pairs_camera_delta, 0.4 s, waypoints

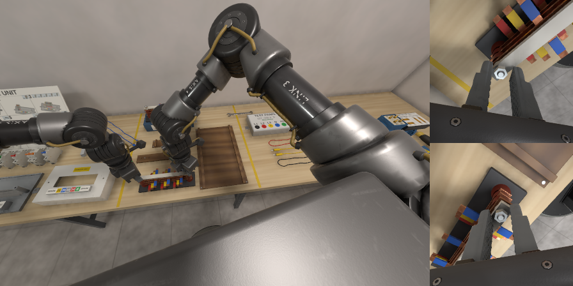R -117 117 601, 0 60 80, 82 46 -35, 22. L -316 138 586, 0 60 80, 66 60 -45, 22. Base. Camera 643, 0 -60 -80

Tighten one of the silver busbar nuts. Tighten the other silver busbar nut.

R: position x=+0 y=-1 z=+0 rotation rx=-0.2 ry=-18.4 rz=-24.5 grip=-22 | L: position x=+0 y=-1 z=+0 rotation rx=-0.2 ry=-18.3 rz=-24.4 grip=-22 | base forward=+0 left=+0 turn_left=+0.0
